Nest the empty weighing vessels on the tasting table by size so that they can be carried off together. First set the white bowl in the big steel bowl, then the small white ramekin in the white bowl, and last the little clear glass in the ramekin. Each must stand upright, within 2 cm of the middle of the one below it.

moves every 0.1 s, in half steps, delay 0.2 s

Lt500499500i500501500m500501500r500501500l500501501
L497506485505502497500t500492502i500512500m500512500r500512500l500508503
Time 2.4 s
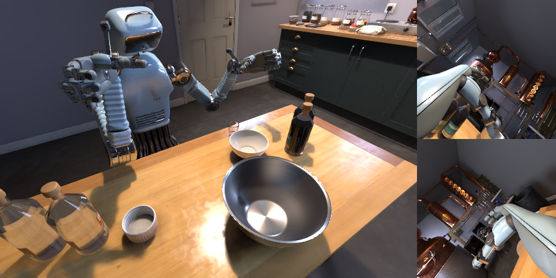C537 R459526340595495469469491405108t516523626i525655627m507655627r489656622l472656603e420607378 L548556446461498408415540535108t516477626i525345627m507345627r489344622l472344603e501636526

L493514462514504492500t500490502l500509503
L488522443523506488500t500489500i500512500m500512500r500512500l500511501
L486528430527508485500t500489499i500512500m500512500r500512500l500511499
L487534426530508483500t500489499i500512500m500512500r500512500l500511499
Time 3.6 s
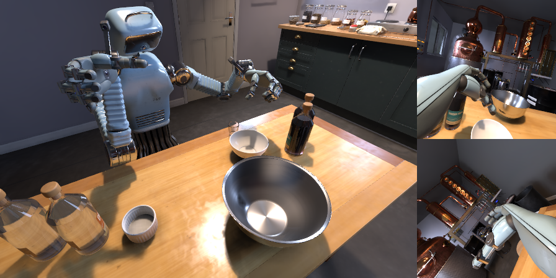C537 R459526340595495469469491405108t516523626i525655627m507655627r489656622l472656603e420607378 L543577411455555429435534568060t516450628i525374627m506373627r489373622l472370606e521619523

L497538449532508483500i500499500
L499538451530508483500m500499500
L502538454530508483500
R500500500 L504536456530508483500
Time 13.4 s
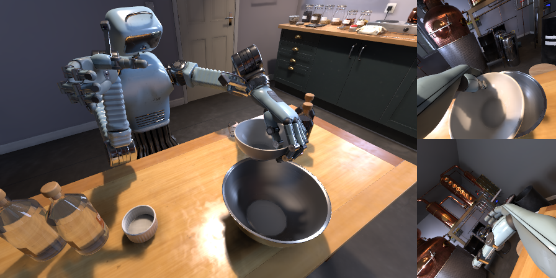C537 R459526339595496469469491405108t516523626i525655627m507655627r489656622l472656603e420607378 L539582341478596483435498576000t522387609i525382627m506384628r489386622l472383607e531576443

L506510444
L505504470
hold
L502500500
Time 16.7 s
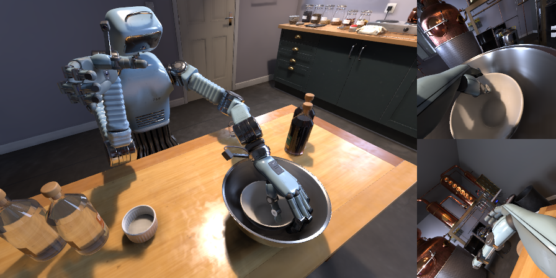C537 R459526339595495469469491405108t516523626i525655627m507655627r489656622l472656603e420607378 L543621321484597480434505575018t525404619i524368626m506371629r489375622l472379607e522593434

Lt496516504i502507502
Lt497515503i501508502m500500499l502500499
Lt499509501m500501500
Lm499501502
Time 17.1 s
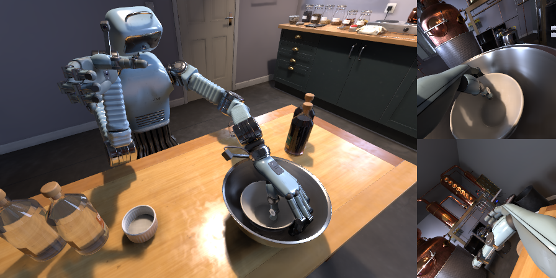C537 R459526340595495469469491405108t516523626i525655627m507655627r489656622l472656603e420607378 L543621321484597480434505575039t521422626i525365627m507369626r489374622l473379606e522593434

Li500502500m499502503l499500500
Li500503499m498501503l498501501
L498500502500500500500i499503499l497501501
L500498498i499503499m499499500l498501502
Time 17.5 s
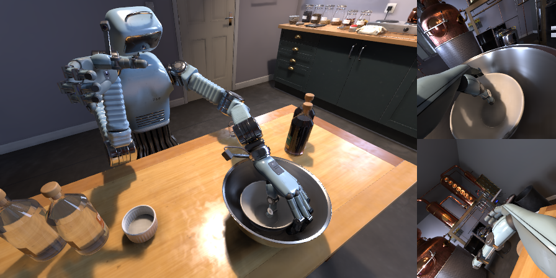C537 R459526340595495469469491405108t516523626i525655627m507655627r489656622l472656603e420607378 L543621321484597480434505575042t520428626i526368627m506371629r489374622l473379606e522593434

L507492493i499501500m500498499l500500501
L510480492i500499501m502496497l501499500
L507468493i501497502m503495496l502499499
L501454496i502497501m503496496
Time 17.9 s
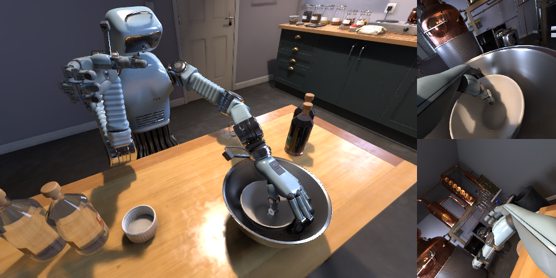C537 R459526339595495469469491405108t516523626i525655627m507655627r489656622l472656603e420607378 L544619320485597480434505575042t520429626i525370627m506370628r489374622l471379607e521592433

L498440500m501499499e503466494
L497432504t499508501i500500499m499502501e505460497
L497422506t498512501m498503502r500501500
L495408505t498513502
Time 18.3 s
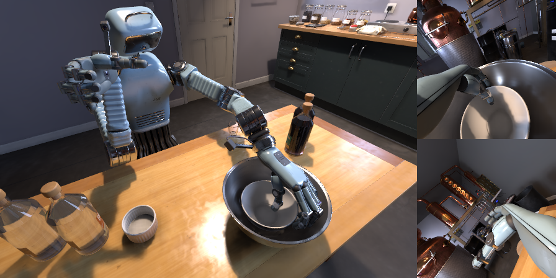C537 R459526339595495469469491405108t516523626i525655627m507655627r489656622l472656603e420607378 L544607320484597480434505575046t520430626i526368628m508367626r489374622l472379607e521585431

L495400505t498512501i499500500
L477410502500506500500t498511500
L448434495500516500500t498512500
L423466488500524500500t499509500
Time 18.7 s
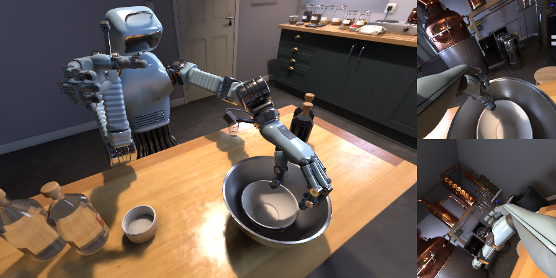C537 R459526340595495469469491405108t516523626i525655627m507655627r489656622l472656603e420607378 L542587321484597480436505576060t517446628i525368627m506369627r489375623l472379606e520575429

L407492487500530500500t499507500
L399506488500532502500
L396512489500534502500e494516497
L394516493500534502500
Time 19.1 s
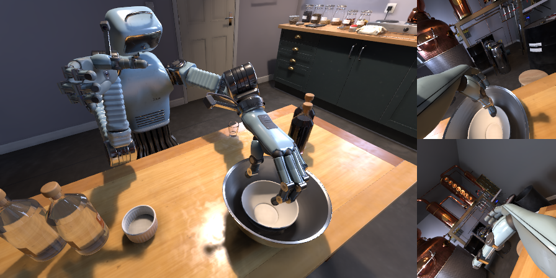C537 R459526339595495469469491405108t516523626i525655627m507655627r489656622l472656603e420607378 L525583318481597483450505587069t516454628i525368627m506370627r489375623l472379606e518574427

L395518495500532502500
L395516497499532504500
L396516501499534504500
L398516504500534502500
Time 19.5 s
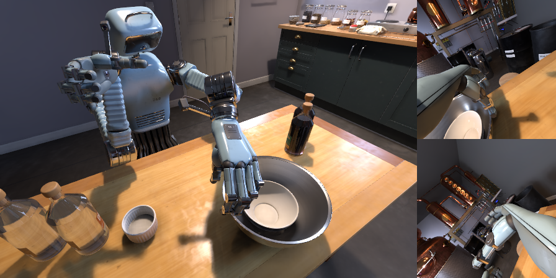C537 R459526339595495469469491405108t516523626i525655627m507655627r489656622l472656603e420607378 L501587316476596488473505596070t516455628i525368627m506370627r489375623l472379606e516578426

L397518506500534502500
L395522509500534502500
L398526512500532502500
L402532513500532502500
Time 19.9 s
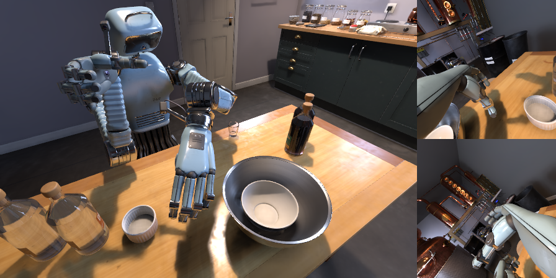C537 R459526339595495469469491405108t516523626i525655627m507655627r489656622l472656603e420607378 L479591317473596495499505600070t516455628i525368627m506370627r489375623l472379606e512582422

L408542514500530502500e479524490
L429550511500524502500
L460552509500514502500
L483542505502506502500
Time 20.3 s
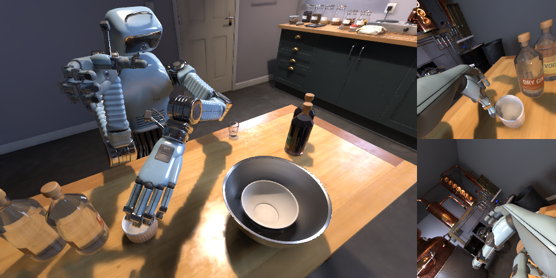C537 R459526339595495469469491405108t516523626i525655627m507655627r489656622l472656603e420607378 L458599320471596501522506597070t516455628i525368627m506370627r489375623l472379606e507588420

L496518501
L498504502500500500500
hold
hold
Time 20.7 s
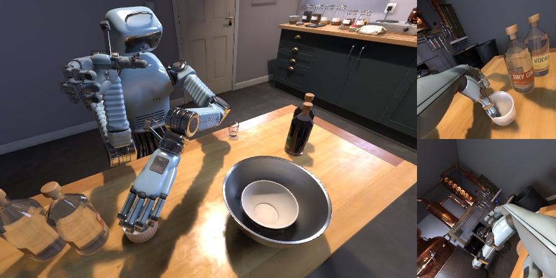C537 R459526339595495469469491405108t516523626i525655627m507655627r489656622l472656603e420607378 L454606321470595503526505596070t516455628i525368627m506370627r489375623l472379606e505593420

L502498500
R500498502
R497492504e523498520 L500500500
R497482504e543494540 L500502500e495492505
R499472506e548484551 Le492486509
R499468504e543476555 Le490482512
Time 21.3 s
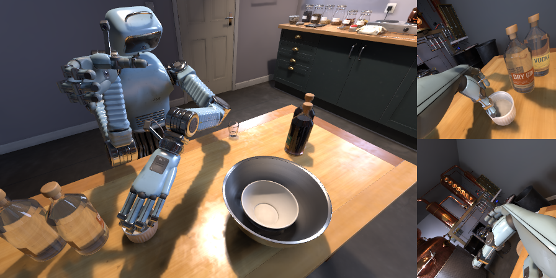C537 R459525340595495469469491405108t516523626i525655627m507655627r489656622l472656603e424606382 L454607321471596503526505596070t516455628i525368627m506370627r489375623l472379606e505592421

R500466502e537470556 Le488480512
R500468500e531470552 Le486478512
R500472498e527470550 L500502500e488480512
R500476498e526472545 L498498500e490482508
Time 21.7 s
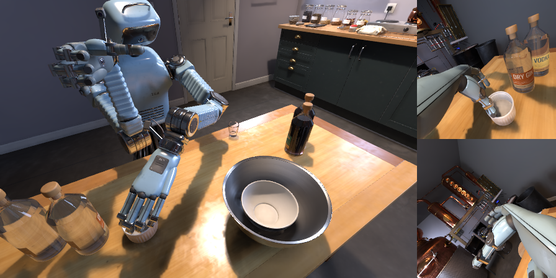C537 R459519340595495470469491405108t516523626i525655627m507655627r489656622l472656603e431601391 L454606321470596503526505596070t516455628i525368627m506370627r489375623l472379606e503589423

R502484498e525478539 L500498502e493488507
Re524486533 Le497494504
R500498498
hold
